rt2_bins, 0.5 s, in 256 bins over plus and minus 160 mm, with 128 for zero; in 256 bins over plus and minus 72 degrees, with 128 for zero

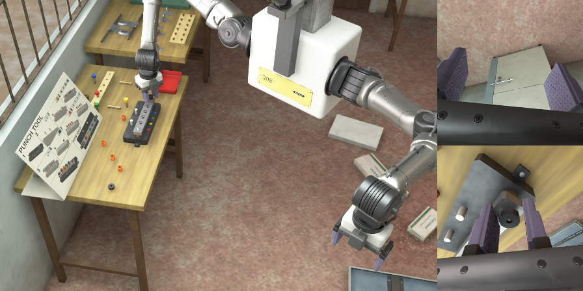R 178 -543 75, 0 1 -100, -97 25 0, 31. L 577 511 436, 0 0 -100, 0 100 0, 94. Base. Camera 1327 685 1428, -57 -44 -70, -62 78 2

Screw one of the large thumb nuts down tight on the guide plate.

0 128 128 128 127 128 231 170 128 128 128 128 128 128 0 128 128 128
